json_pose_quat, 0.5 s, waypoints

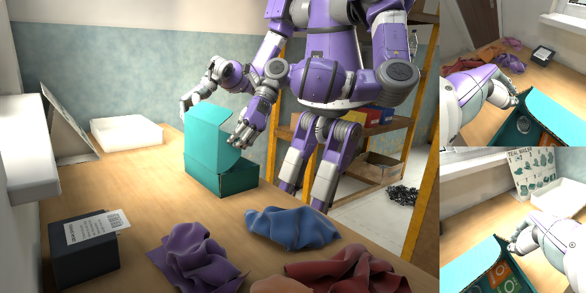R 511 -122 920, 32 47 -82, 60 -77 -21, 0, tips 14 38 124, 19 50 124, 2 52 124, -12 54 120. L 503 127 919, 35 -44 -82, -55 -81 20, 0, tips 15 -38 124, 22 -51 124, 4 -52 124, -12 -52 121. Base. Camera 932 722 1155, -51 -79 -33, -84 54 2
{"right": {"position": [0.511, -0.122, 0.920], "rotation": [0.187, -0.912, -0.282, -0.233], "gripper": 0.000, "thumb": [0.014, 0.038, 0.124], "index": [0.019, 0.050, 0.124], "middle": [0.002, 0.052, 0.124], "ring": [-0.012, 0.054, 0.120]}, "left": {"position": [0.503, 0.127, 0.919], "rotation": [0.174, 0.921, -0.253, 0.239], "gripper": 0.000, "thumb": [0.015, -0.038, 0.124], "index": [0.022, -0.051, 0.124], "middle": [0.004, -0.052, 0.124], "ring": [-0.012, -0.052, 0.121]}, "base": [0.000, 0.000, 0.000]}

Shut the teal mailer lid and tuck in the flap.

{"right": {"position": [0.501, -0.102, 0.918], "rotation": [0.258, -0.912, -0.158, -0.275], "thumb": [0.020, 0.067, 0.111], "index": [0.020, 0.037, 0.117], "middle": [0.004, 0.043, 0.119], "ring": [-0.012, 0.053, 0.120]}, "left": {"position": [0.501, 0.105, 0.919], "rotation": [0.256, 0.913, -0.155, 0.277], "thumb": [0.021, -0.069, 0.109], "index": [0.019, -0.037, 0.118], "middle": [0.005, -0.044, 0.120], "ring": [-0.012, -0.049, 0.120]}}
